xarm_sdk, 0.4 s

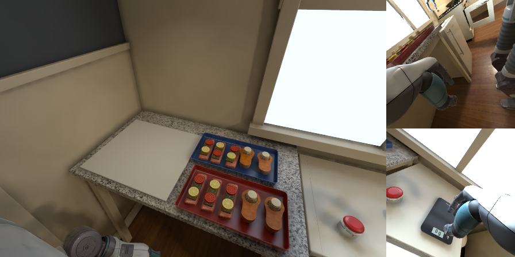R 562 -632 1031, 0 -1 -100, 100 0 0, 38, tips 21 29 154, 30 88 155, 5 88 155. L 231 271 788, 5 -7 -100, -49 87 -8, 35, tips 22 -30 153, 30 -85 155, 6 -86 154. Base. Head 22 37. Camera 119 33 1555, 74 30 -60, 38 -93 0
right.set_servo_cartesian([561.9, -631.9, 1030.7, 179.8, 0.7, 90.2])
right.set_gripper_position(273)
right.move_thumb(21.2, 28.9, 153.8)
right.move_index(30.1, 87.5, 154.9)
right.move_middle(5.4, 87.6, 155.0)
left.set_servo_cartesian([230.8, 271.1, 787.6, -175.4, 0.5, -150.2])
left.set_gripper_position(248)
left.move_thumb(21.8, -30.2, 153.1)
left.move_index(29.8, -84.9, 155.0)
left.move_middle(6.0, -85.7, 154.4)
base.move(0.0, 0.0, 0.0)
head.move(22.0, 37.0)

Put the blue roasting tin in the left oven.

right.set_servo_cartesian([587.7, -560.0, 1028.3, 177.5, -1.4, 102.8])
right.set_gripper_position(143)
right.move_thumb(21.3, 38.5, 153.8)
right.move_index(29.6, 77.5, 154.9)
right.move_middle(5.4, 77.6, 155.0)
left.set_servo_cartesian([247.2, 288.6, 864.5, -172.8, -0.1, -156.2])
left.set_gripper_position(152)
left.move_thumb(20.9, -36.6, 153.1)
left.move_index(29.8, -77.2, 154.0)
left.move_middle(6.1, -77.5, 154.4)
